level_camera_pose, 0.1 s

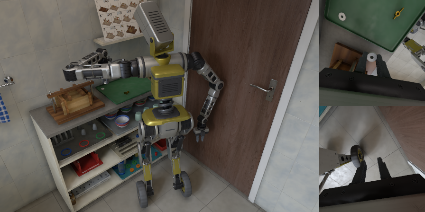R 321 1278 1450, 0 100 0, 96 0 27, 30. L -379 776 1501, 0 100 0, 82 0 -57, 24. Base. Camera 1743, 0 55 84, 100 0 0
R580819613500600500596500527030 L405694625500600500582500443024 B500500500

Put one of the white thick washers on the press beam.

L397684622500600500587500451000
